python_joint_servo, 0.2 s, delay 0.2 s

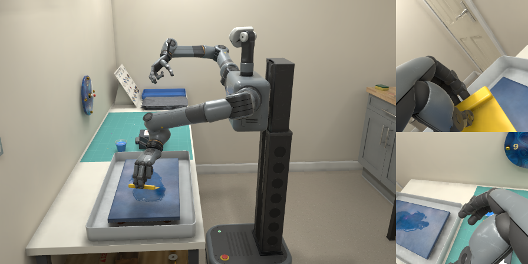R joints 106 107 -95 111 -35 60 -151, 457 -169 386, -32 72 -62, 94 17 -30, 78, tips 17 -1 123, 28 94 125, 6 94 125, -13 40 67. L joints 68 96 -79 104 -138 85 -73, 527 523 130, 12 34 -93, -28 -89 -35, 15, tips 17 -33 122, 25 -64 124, 6 -64 124, -14 -43 56. Torso joints 601. Base. Camera 395 1717 764, -6 -94 -34, -100 6 0
right.servo_j([1.845, 1.874, -1.659, 1.942, -0.611, 1.039, -2.642])
right.gripper.move(0.078)
right.move_thumb(0.017, -0.001, 0.123)
right.move_index(0.028, 0.094, 0.125)
right.move_middle(0.006, 0.094, 0.125)
right.move_ring(-0.013, 0.040, 0.067)
left.servo_j([1.185, 1.675, -1.373, 1.823, -2.417, 1.486, -1.281])
left.gripper.move(0.015)
left.move_thumb(0.017, -0.033, 0.122)
left.move_index(0.025, -0.064, 0.124)
left.move_middle(0.006, -0.064, 0.124)
left.move_ring(-0.014, -0.043, 0.056)
torso.move(0.601)
base.move(0.000, 0.000, 0.000)

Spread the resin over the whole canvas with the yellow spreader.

right.servo_j([1.845, 1.875, -1.659, 1.943, -0.610, 1.039, -2.643])
right.move_thumb(0.017, 0.000, 0.124)
left.servo_j([1.134, 1.623, -1.396, 1.822, -2.467, 1.470, -1.206])
left.gripper.move(0.000)
left.move_thumb(0.019, -0.050, 0.116)
left.move_index(0.024, -0.055, 0.121)
left.move_middle(0.006, -0.057, 0.121)
left.move_ring(-0.013, -0.043, 0.056)
